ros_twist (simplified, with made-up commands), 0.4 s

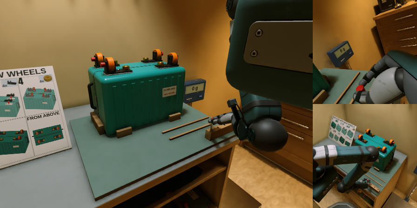R 338 -181 94, 88 2 -47, 2 -100 0, 3, tips 15 34 124, 16 60 125, 6 44 65. Base. Camera 57 334 399, 69 -60 -41, -65 -76 1

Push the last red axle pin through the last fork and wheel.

twist: {linear: {x: 0.068, y: -0.032, z: 0.101}, angular: {x: 0.58, y: 0.16, z: -0.14}}
gripper: {position: 0.000}
thumb: {thumb_x: 0.000, thumb_y: 0.000, thumb_z: 0.000}
index: {index_x: 0.000, index_y: 0.000, index_z: 0.000}
middle: {middle_x: 0.000, middle_y: 0.003, middle_z: -0.003}
cmd_vel: {linear: {x: 0.000, y: 0.000}, angular: {z: 0.000}}
